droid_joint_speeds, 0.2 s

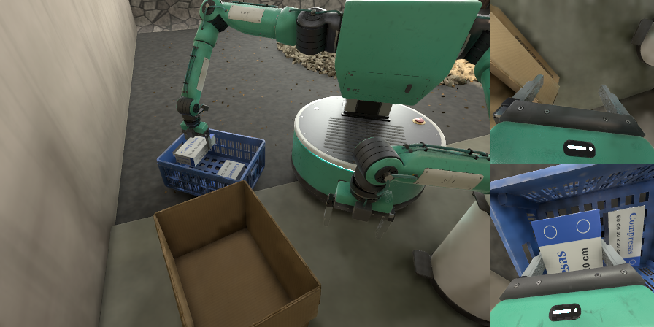R joints 68 105 -118 99 87 -48 -4, 190 -689 165, -14 0 -99, 4 100 0, 95. L joints 64 9 -69 85 62 -102 68, 582 -39 321, 0 0 -100, 0 100 0, 110. Torso joints 71. Camera 1028 -138 857, -71 -28 -64, -34 94 -4

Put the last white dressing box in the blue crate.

[-0.30, -0.50, -0.30, -0.37, 0.18, 0.63, 0.08, 0.16, 0.03, 0.00, 0.02, 0.02, 0.02, -0.03, 0.01, 0.00, -0.022]
